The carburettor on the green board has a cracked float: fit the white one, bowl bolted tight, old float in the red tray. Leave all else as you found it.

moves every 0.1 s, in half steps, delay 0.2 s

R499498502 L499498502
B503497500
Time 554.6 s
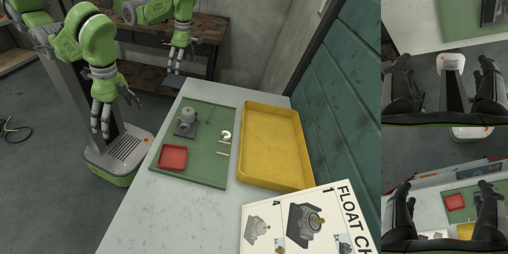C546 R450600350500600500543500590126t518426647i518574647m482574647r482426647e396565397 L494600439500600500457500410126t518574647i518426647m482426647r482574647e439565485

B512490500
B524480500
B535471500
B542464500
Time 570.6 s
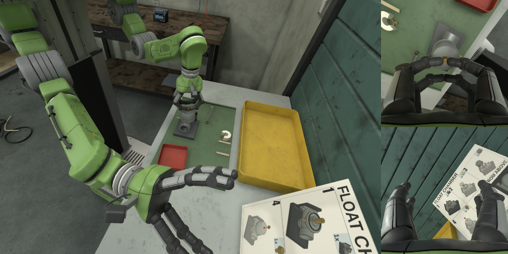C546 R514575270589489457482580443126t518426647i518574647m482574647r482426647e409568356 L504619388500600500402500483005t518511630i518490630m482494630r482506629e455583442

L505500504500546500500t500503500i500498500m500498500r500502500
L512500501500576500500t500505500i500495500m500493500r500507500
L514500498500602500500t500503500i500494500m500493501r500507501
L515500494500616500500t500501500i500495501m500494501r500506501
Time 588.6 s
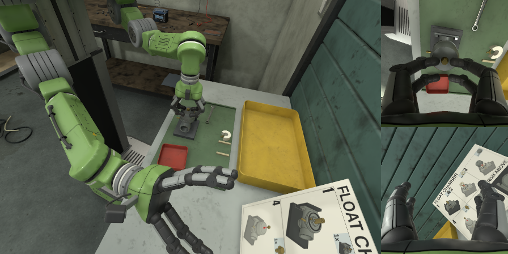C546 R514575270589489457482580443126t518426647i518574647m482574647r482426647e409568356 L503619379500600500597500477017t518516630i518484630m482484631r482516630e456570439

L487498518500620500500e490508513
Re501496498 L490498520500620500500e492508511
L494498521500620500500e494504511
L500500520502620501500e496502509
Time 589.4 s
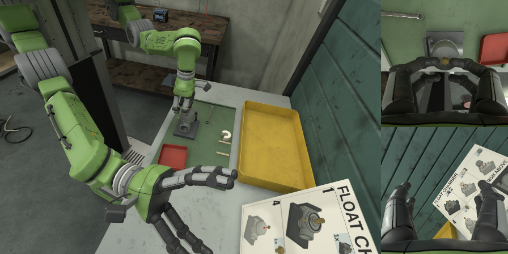C546 R514575270589489457482580443126t518426647i518574647m482574647r482426647e409567356 L500619385500600500464500407017t518516630i518484630m482484631r482516630e452572444

L514498511500612500500e506494499
L510500507500574500500
hold
hold
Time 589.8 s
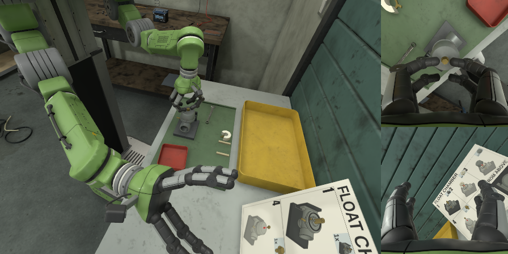C546 R514575271589489457482580443126t518426647i518574647m482574647r482426647e409567356 L503619388500600500407500464017t518516630i518484630m482484631r482516630e453571445

hold
L499500502500498500500t500495500i500505500m500505500r500495500
L499500502500496500500
L496498502500494500500t501495500m500505500r500495500
L496498502501490498500t501501500i500505500m500505500r500495500
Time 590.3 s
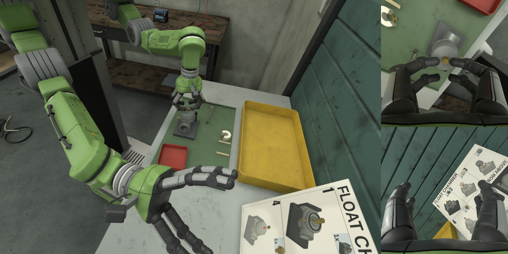C546 R514575270589489457482580443126t518426647i518574647m482574647r482426647e409567356 L503619388500600500403500476014t518515630i518485630m482485631r482515631e453571445

L497500500500486500500t500502500i500500501m500505500r500495500
L497502500500480500500i500499500m500505500r500495500
L494502501500466500500t500499500i500502499m500501499r500499499
L491500498500446500500t500496498i500506497m500504497r500496497
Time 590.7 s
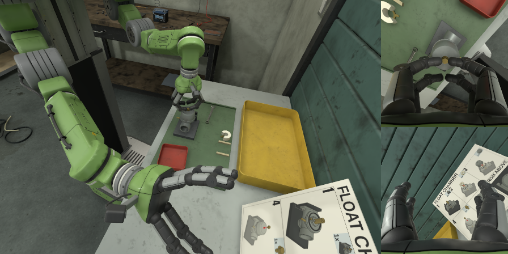C546 R514575271589489457482580443126t518426647i518574647m482574647r482426647e409567356 L503619388500600500405500470009t519514631i518488631m482492631r482508631e453571445

L486498495500420500500
L487500490500396500500t500496499i500506498
L488500489500384500500t500496499
L491500486500382500500
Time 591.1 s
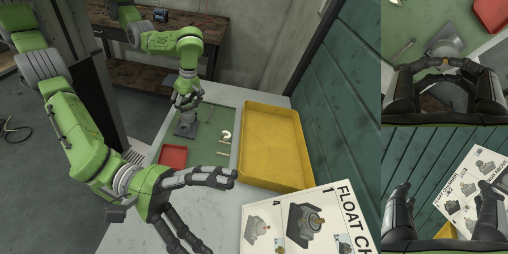C546 R514575271589489457482580443126t518426647i518574647m482574647r482426647e409567356 L501619387500600500422500437008t518513630i518489630m482494630r482506630e453573444

L495502484500382500500i500506497
L499502484500382500500
L504502485500382500500e511510483
L507502485500382500500e511500486
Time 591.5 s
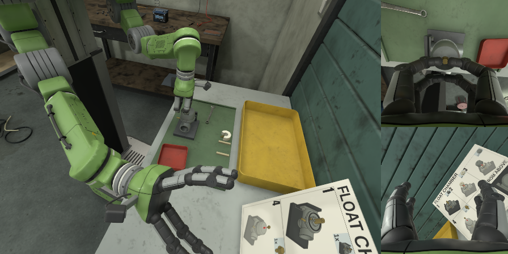C546 R514575271589489457482580443126t518426647i518574647m482574647r482426647e409567356 L500619384500600500494500400008t518513630i518489631m482494630r482506630e454578442

Re500506500 L510502487500382500500e510494487
Re500504500 L514502491498382499500e512502487
L518502493498382499500e513504490
L518502496500382500500e512500491
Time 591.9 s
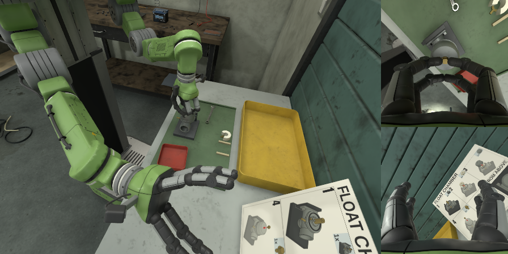C546 R514575270589489457482580443126t518426647i518574647m482574647r482426647e409567356 L501619380500600501571500429008t518512630i518489631m482494630r482506630e456578439

Re500498500 L519502502499382502500e513500492
Re501496498 L519502505497382500500e511506496
Re500504500 L518502509498382499500e507504500
L516502512500382500500e505500504
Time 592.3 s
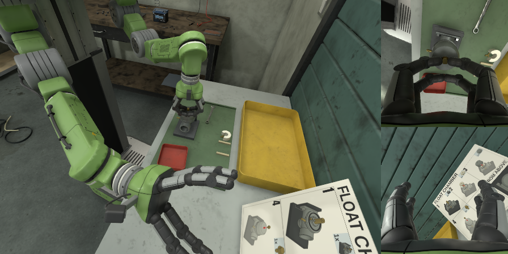C546 R514575270589489457482580443126t518426647i518574647m482574647r482426647e409567356 L504619379500600500600500505008t518512630i518489631m482494630r482506630e458578436

L513502515500382500500e504502505
L511502518500382500500e501502508
L507502520500382500500e497502510
L503502522500380500500e495502514
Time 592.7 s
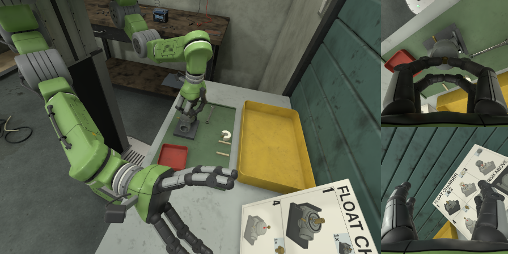C546 R514575270589489457483580443126t518426647i518574647m482574647r482426647e409567356 L508619380500600500562500578008t518512630i518489631m482494630r482506630e460579436

L500502523500382500500e492504514
L496502522501382498500e491504516
L491502521501382498500e489504514
L488502519500382500500e488504513
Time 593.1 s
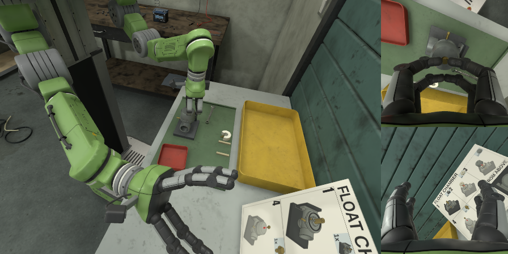C546 R514575270589489457482580443126t518426647i518574647m482574647r482426647e409567356 L509619384499600500483500599008t518512630i518488631m482494630r482506630e459579438

L485502516500382500500e488510513
L483502512500382500500
L481502508500382500500
L481502505500390500500
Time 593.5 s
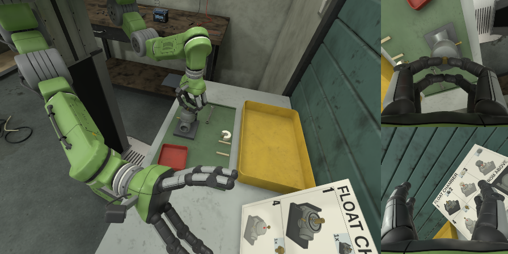C546 R514575270589489457482580443126t518426647i518574647m482574647r482426647e409567356 L507619387500600500415500553008t518512630i518488631m482494630r482506630e457580441

L488502503500428500500
hold
hold
hold
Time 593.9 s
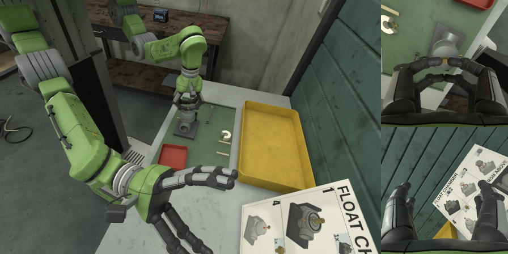C546 R514575270589489457482580443126t518426647i518574647m482574647r482426647e409567356 L504619388500600500401500484008t518512630i518488631m482494630r482506630e455584442

Lt500499499i500503499m500502499r500498499
L499502504502506501500t500499500i500501500m500501500r500499500
L499502504502510501500t500501500i500499500m500499500r500501500
L502502504500516500500t500502500i500498500m500498500r500502500
L505502504500530500500t500503500i500497500m500497500r500503500
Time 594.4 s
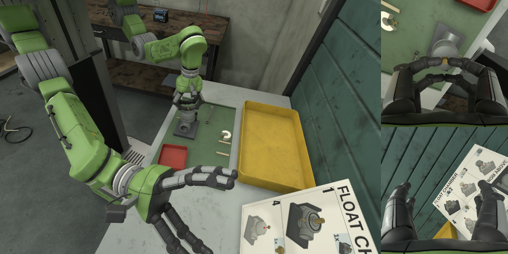C546 R514575270589489457482580443126t518426647i518574647m482574647r482426647e409567356 L504619388500600500401500483008t518513630i518488631m482493630r482507630e455584442

L506500502500546500500t500503500i500497500m500497500r500503500
L510500500500576500500t500504500i500497500m500496500r500504500
L514500498500604500500t500501500m500494500r500506500
Re501502498 L515498497500618500500e505472496
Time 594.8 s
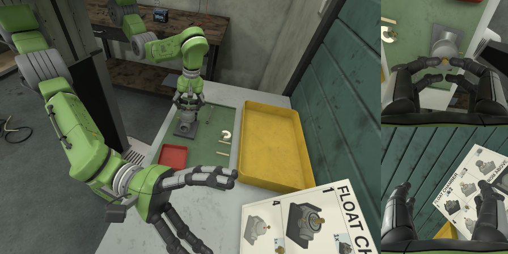C546 R514575271589489457482580443126t518426647i518574647m482574647r482426647e409567356 L505619388500600500400500508015t518516630i518485630m482490630r482510630e456583442

L513498492498620499500
L511498488498620499500t500499500
L508500486500620500500
L505498484500620500500
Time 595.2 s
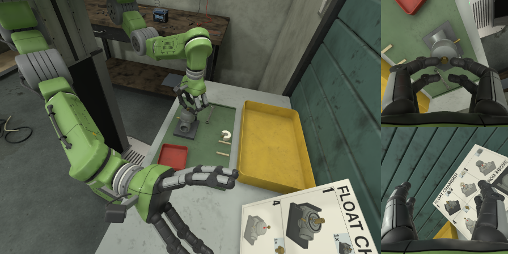C546 R514575270589489457482580443126t518426647i518574647m482574647r482426647e409567356 L508619386500600500439500579017t518517630i518484630m482485630r482515630e457578441

L501498483500620500500
L495498484498618499500
L492498484498618499500
L488500486500620500500
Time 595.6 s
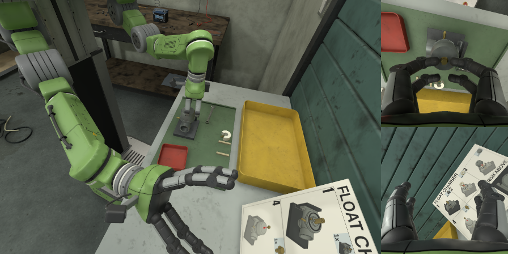C546 R514575270589489457482580443126t518426647i518574647m482574647r482426647e409567356 L509619383500600501520500598016t518516630i518484630m482485630r482515630e458574439

L486498489500620500500
L483498492500620500500
L482498497500620500500
L480500500500620500500e491500506
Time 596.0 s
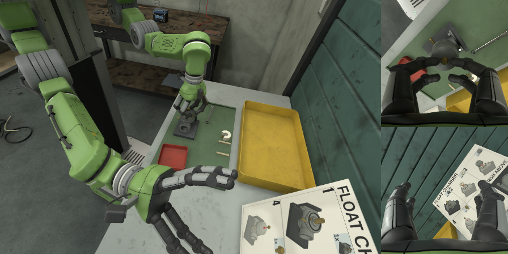C546 R514575270589489457482580443126t518426647i518574647m482574647r482426647e409567356 L507619380500600500587500550016t518516630i518484630m482485630r482515630e458570438

L479500504500620500500e490508507
L482498507500620500500e491510508
L484498511500620500500e490504510
L485498513500620500500e492506511
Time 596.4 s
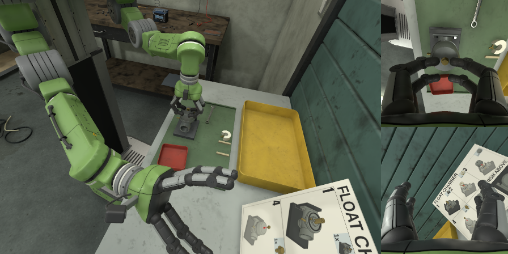C546 R514575270589489457482580443126t518426647i518574647m482574647r482426647e409568356 L503619379500600500594500467016t518516630i518484630m482485630r482515630e456570439

L487500518500620500500e490506513
L491500518500620500500e493506512
L495500519500620500500e494504511
Re501498498 L499498522502620501500e496508509
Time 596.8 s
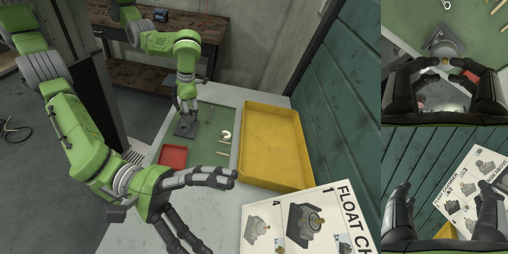C546 R514575270589489457482580443126t518426647i518574647m482574647r482426647e409568356 L500619382500600500537500407016t518516630i518484630m482485630r482515630e453571441

L503498520500620500500e498502509
L505500519500620500500e500498507
L509500517500620500500e502500504
L513498515500620500500e504498501
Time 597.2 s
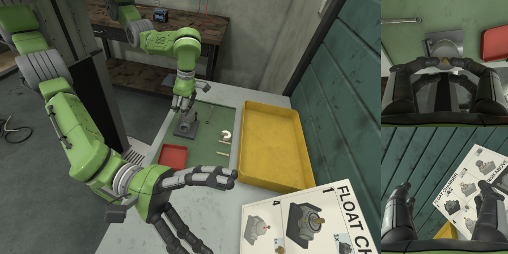C546 R514575270589489457482580443126t518426647i518574647m482574647r482426647e409568356 L500619386500600500454500411016t518516630i518484630m482485630r482515630e452572444

L514498511500612500500e506496499
L509498504500572500500
L503500502500530500500
hold
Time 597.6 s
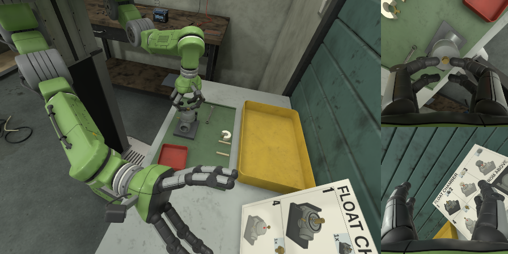C546 R514575271589489457482580443126t518426647i518574647m482574647r482426647e409567356 L503619388500600500404500471016t518516630i518484630m482485630r482515630e453571445

hold
L498500503501498498500t500497500i500503500m500502500r500498500
L496500502501496498500t500495500i500505500m500504500r500496500
L497500500500492500500t500495500
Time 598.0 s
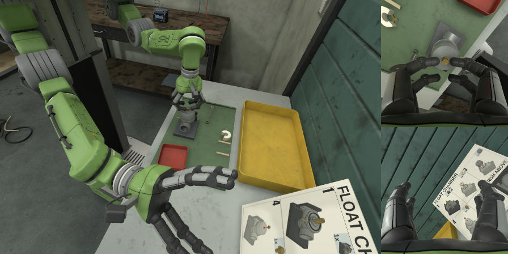C546 R514575270589489457482580443126t518426647i518574647m482574647r482426647e409567356 L503619388500600500403500477016t518516630i518484630m482485630r482515630e453571445

L499498502500490500500t500501500i500505500m500504500r500496500
L499500502500486500500i500500499m500504501r500496501
L497500500500480500500i500499500m500504501r500496501
L493500500500466500500m500505500r500495500
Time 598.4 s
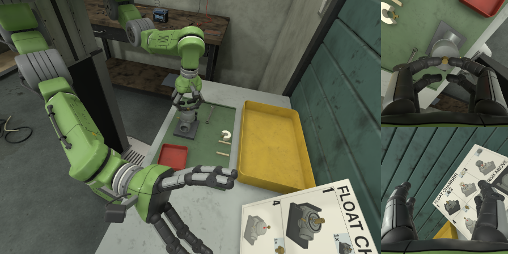C546 R514575271589489457482580443126t518426647i518574647m482574647r482426647e409567356 L503619388500600500404500471010t518514631i518488631m482489630r482511630e453571445

L491498498500446500500t500499500i500501500m500501499r500499499
L486500495500418500500t500495498i500506497m500505497r500495497
L487500490498396499500i500507497
L488500489500386500500
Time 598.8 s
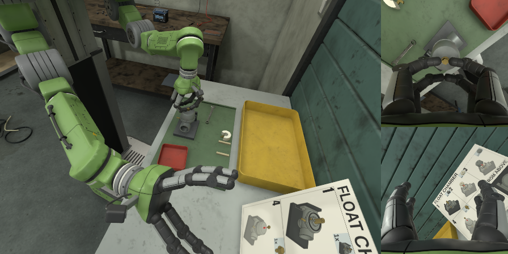C546 R514575270589489457482580443126t518426647i518574647m482574647r482426647e409567356 L502619387500600500417500444011t518514631i518487631m482493630r482507630e453573444

L491502486500382500500
L495502484500382500500
L499502484500382500500
L504502485499382502500e512508484
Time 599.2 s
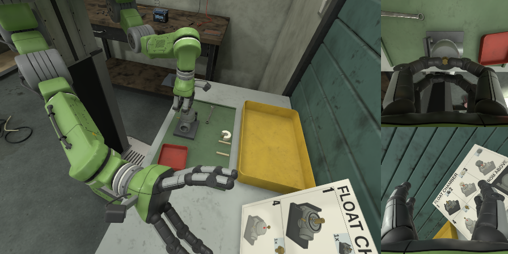C546 R514575270589489457482580443126t518426647i518574647m482574647r482426647e409567356 L500619384500600500484500401008t518512630i518489630m482494630r482506630e453577443

L508502486499382502500e511500486
L511502488500382500500e511498486
L513502490500382500500e510500487
L515502494500382500500e510500490
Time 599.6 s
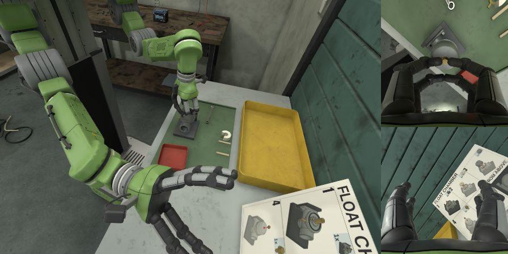C546 R513575270589489457482580443126t518426647i518574647m482574647r482426647e409567356 L501619381500600500563500422008t518512630i518488630m482494630r482506630e455579439

L517502498498382499500e510500493
Re500498500 L519502502500382500500e512506491
L518502506500382500500e511504496
L518502509500382500500e507502500
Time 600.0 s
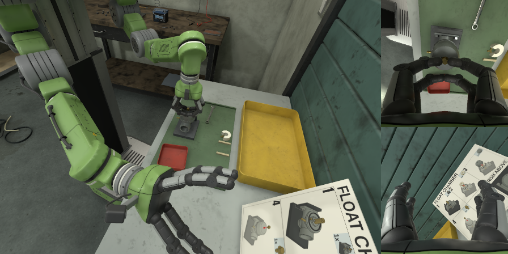C546 R514575270589489457482580443126t518426647i518574647m482574647r482426647e409568356 L504619379500600500600500495008t518512630i518489630m482494630r482506630e457578437

Re501498498 L516502512498382499500e506504502
L512502517498382499500e502504507
L511502518500382500500e500502510
L507502520500382500500e499500512
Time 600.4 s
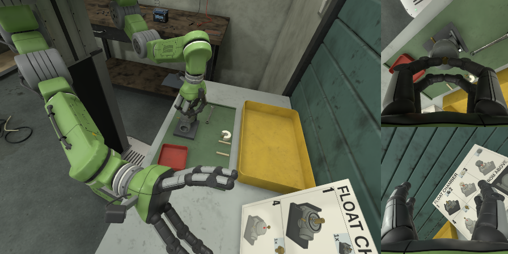C546 R514575270589489457482580443126t518426647i518574647m482574647r482426647e409567356 L507619380500600500570500571008t518512630i518489630m482494630r482506630e459579436

L503502522500380500500e495502514
L499502522498382499500e493504512
L496502522500382500500e492504514
L491502521500382500500e490504513
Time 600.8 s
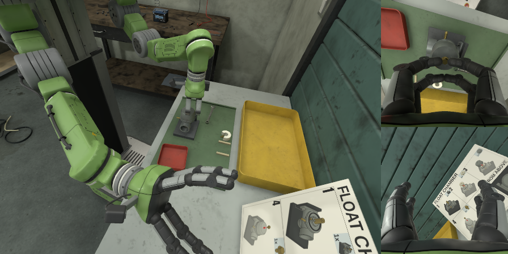C546 R514575270589489457482580443126t518426647i518574647m482574647r482426647e409567356 L509619384500600500493500600008t518512630i518488630m482494630r482506630e459579438

L488502519500382500500e489504512
L485502516500382500500e488508513
L483502512500382500500
L481502508500382500500
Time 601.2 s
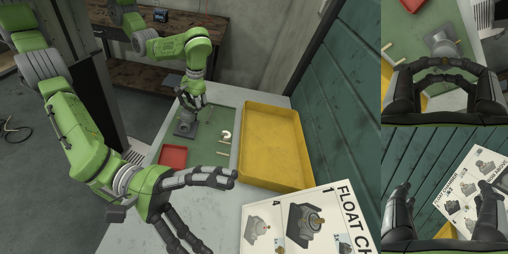C546 R514575270589489457482580443126t518426647i518574647m482574647r482426647e409567356 L507619387500600500421500562008t518512630i518488630m482494630r482506630e457579440

L481502505500390500500
L488502503500428500500
hold
L498502503502496501500
